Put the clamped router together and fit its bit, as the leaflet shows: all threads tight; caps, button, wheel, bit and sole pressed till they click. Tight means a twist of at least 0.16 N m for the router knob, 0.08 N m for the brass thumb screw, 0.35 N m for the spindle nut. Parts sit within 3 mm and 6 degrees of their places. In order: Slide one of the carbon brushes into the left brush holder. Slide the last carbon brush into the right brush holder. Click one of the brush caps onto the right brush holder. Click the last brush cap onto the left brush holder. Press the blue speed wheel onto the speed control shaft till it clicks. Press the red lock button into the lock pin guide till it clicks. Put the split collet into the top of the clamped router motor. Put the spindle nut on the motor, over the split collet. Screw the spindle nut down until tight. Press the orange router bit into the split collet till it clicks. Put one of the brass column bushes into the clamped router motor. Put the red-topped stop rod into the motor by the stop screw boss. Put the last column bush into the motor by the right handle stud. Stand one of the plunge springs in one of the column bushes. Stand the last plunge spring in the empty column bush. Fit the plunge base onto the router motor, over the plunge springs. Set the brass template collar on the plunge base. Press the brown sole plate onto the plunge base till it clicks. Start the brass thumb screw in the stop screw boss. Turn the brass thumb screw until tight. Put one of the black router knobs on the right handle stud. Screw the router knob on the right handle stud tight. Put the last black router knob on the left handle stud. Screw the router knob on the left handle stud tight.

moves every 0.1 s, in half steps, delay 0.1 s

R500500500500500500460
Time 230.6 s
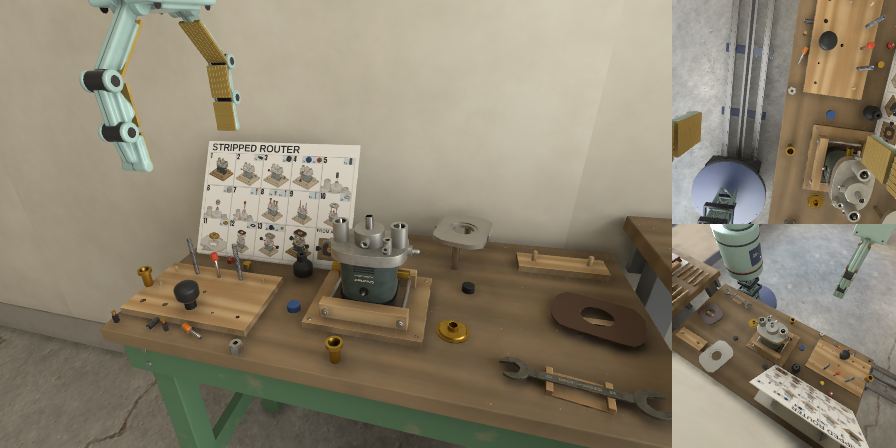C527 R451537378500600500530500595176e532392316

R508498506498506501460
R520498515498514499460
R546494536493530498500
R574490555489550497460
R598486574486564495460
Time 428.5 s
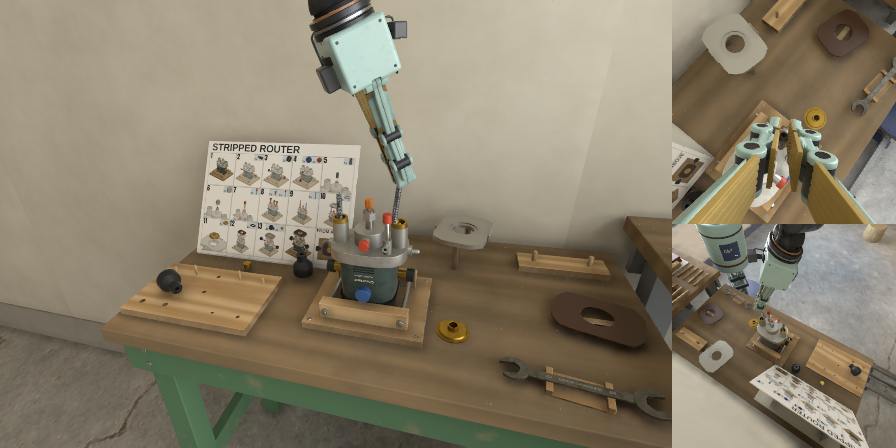C527 R525559409536593508522500402009e562411334

R500492500
R500492500
hold
hold
hold
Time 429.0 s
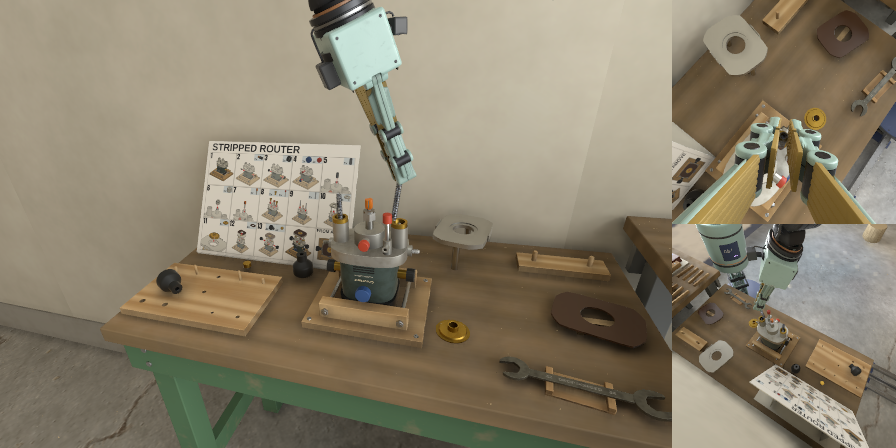C527 R525558409536593508522500402009e563410334

R500500500501500496500
R498502501502500491500
R498502499503500489500
R498502499503500489500
R498502501503500489500
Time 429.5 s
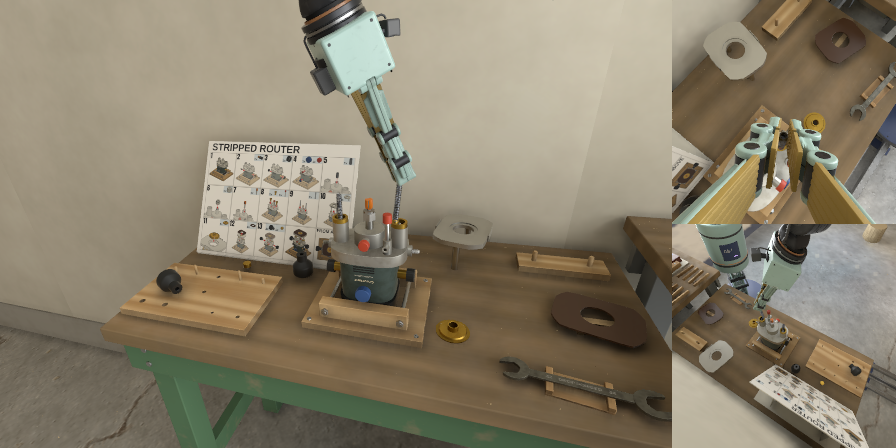C527 R525558408542590509522500402009e559413334

R498504501503500489500
R500506500501500489500
R498502501502500491500
R498504501502500493500
R499508498
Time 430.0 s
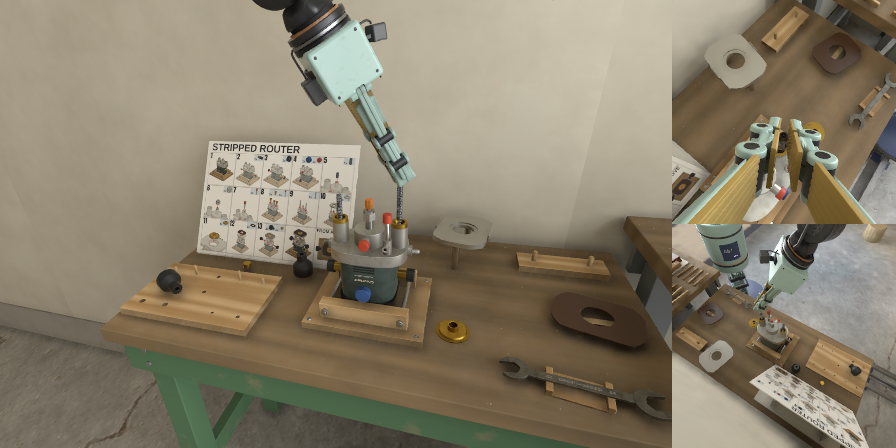C527 R525559409549587511522500402009e554417335

R502510499
R502510499
R500506500
hold
R500500500498500501500
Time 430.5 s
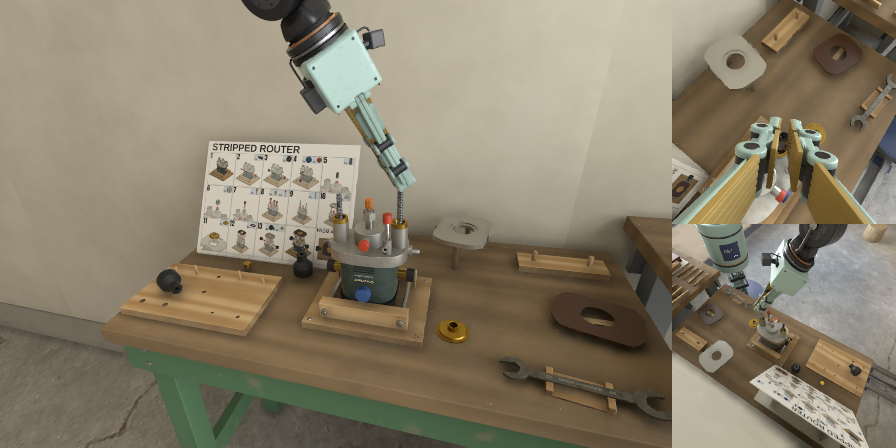C527 R525561409549586511522500402009e553418335

hold
R500500500
hold
R500506500
R500516500
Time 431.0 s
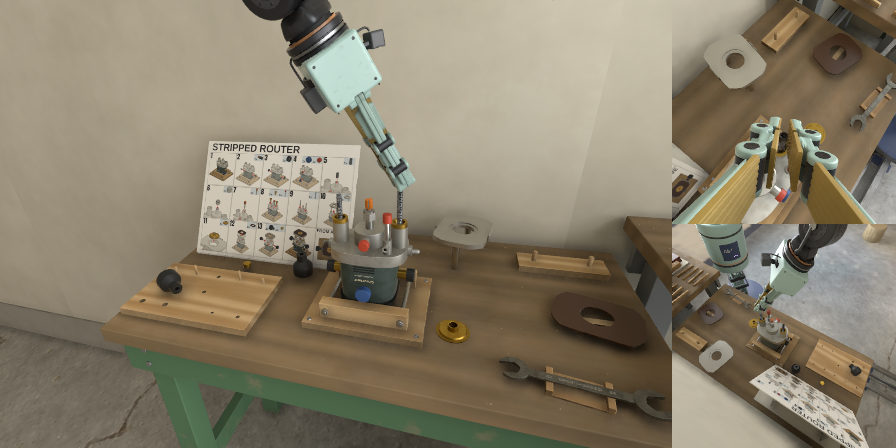C527 R525561409549586511522500402009e553418335

R500528500
R500534500
R500536500
R500532500
R500522500
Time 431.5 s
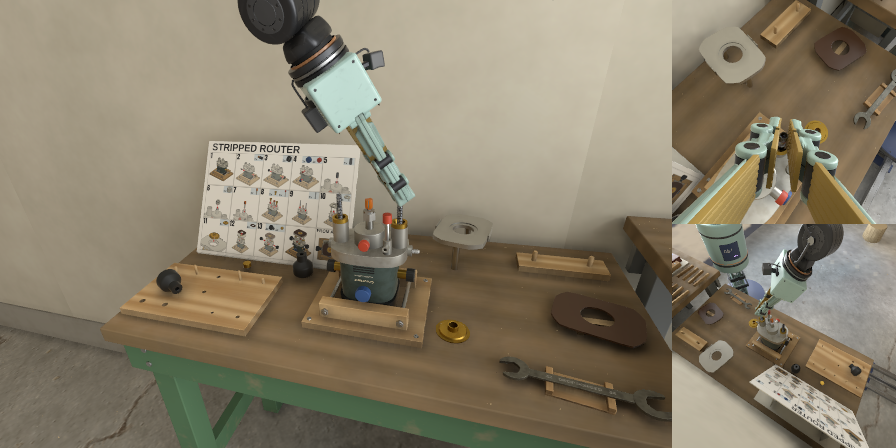C527 R525570409549586511522500402009e551422337

R500512500
R500506500
hold
R500502500
hold
R500502500500500500513
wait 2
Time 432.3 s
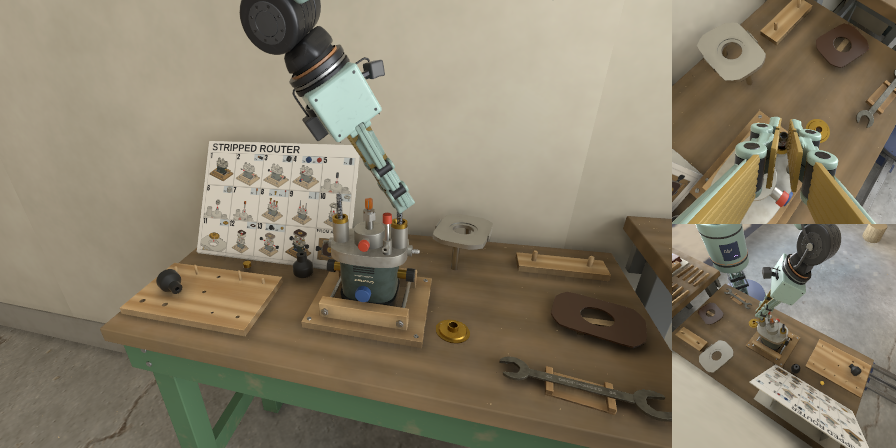C527 R525571409549586511522500402009e550423338

hold
hold
hold
hold
hold
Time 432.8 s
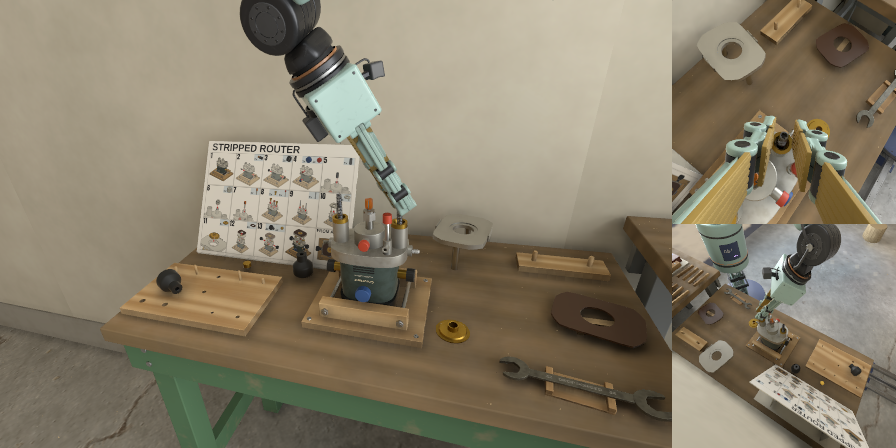C527 R525571409549586511522500402023e550423338

hold
R511494501
R524486504
R535478507
R538480511
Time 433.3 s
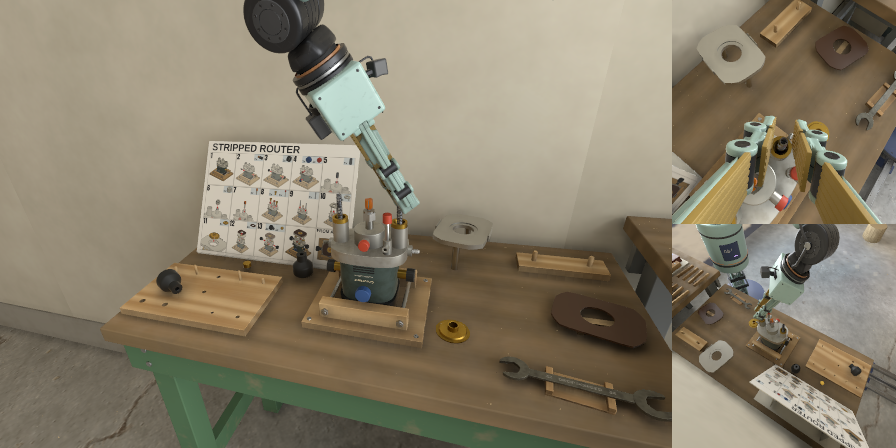C527 R528569409549586511522500403023e554420338

R540492519495496503500
R543508532486490508540
R557528551477480516540
R566546570471472522540
R569558577472466528540
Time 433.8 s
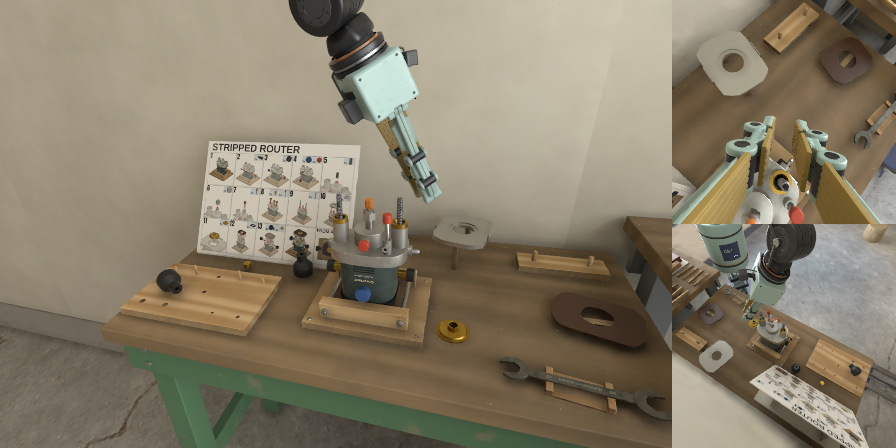C527 R542573420539592504536488407040e566419347

R567562582475462531540
R566562578481462532540
R566564580487462530540
R564566579493460531540
R561560575499460529540
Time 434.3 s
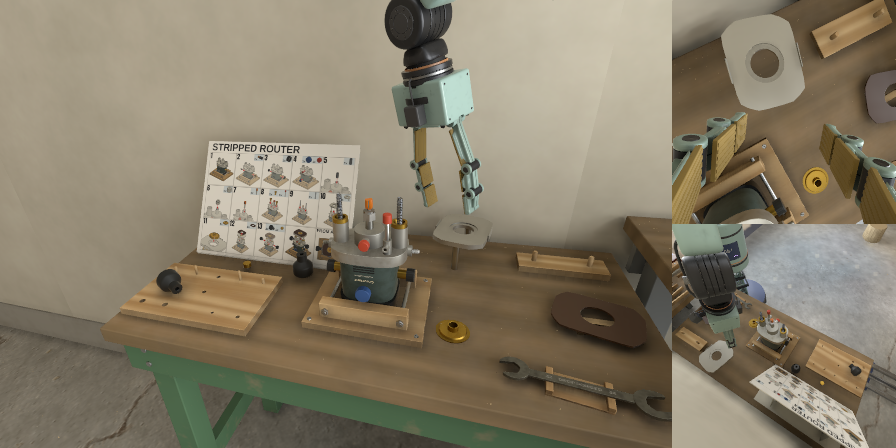C527 R558588439517598496565485426104e586426367

R554554567502464524536
R546546556505472519500
R530532538507480513500
R518520522506488507500
R506508509505494503500
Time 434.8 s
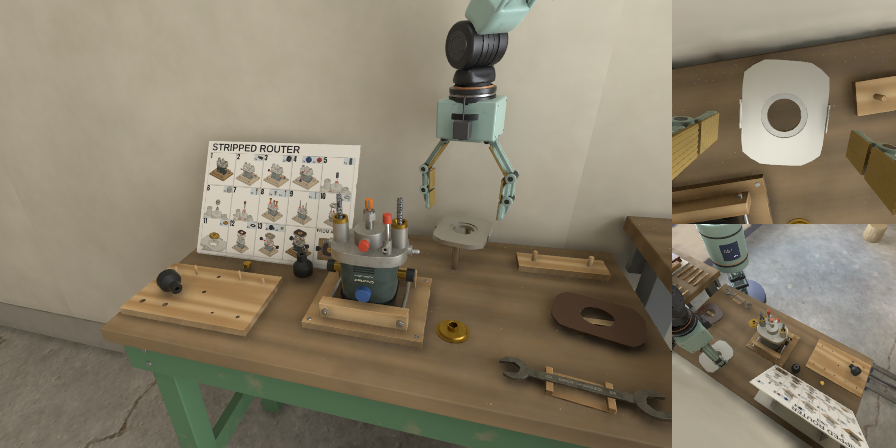C527 R570600453501600498584499446147e598431377

hold
hold
hold
R500510500
R500520500500498500500
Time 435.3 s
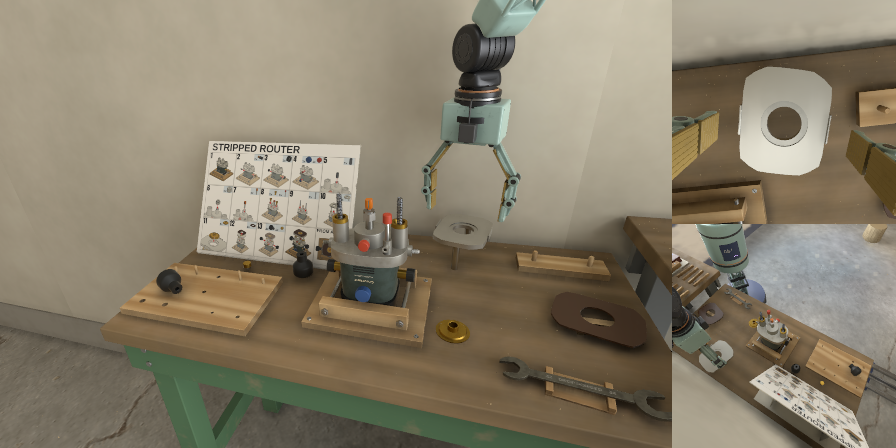C527 R570601454500600500585500447147e598431377

R498534501
R498540499500496500500
R499542498
R502538499
R500528500
